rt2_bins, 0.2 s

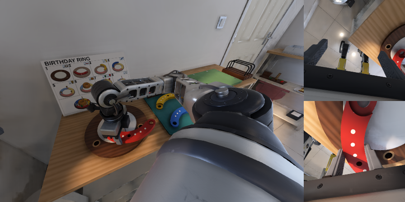R 319 -178 68, 0 0 -100, 51 -86 0, 42. L 465 91 235, 0 0 -100, 0 -100 0, 110. Base. Head -54 40. Camera 90 -69 438, 45 -62 -64, -81 -58 0

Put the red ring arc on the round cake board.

0 133 147 123 128 128 164 181 128 128 128 128 128 128 0 128 128 128 128 128
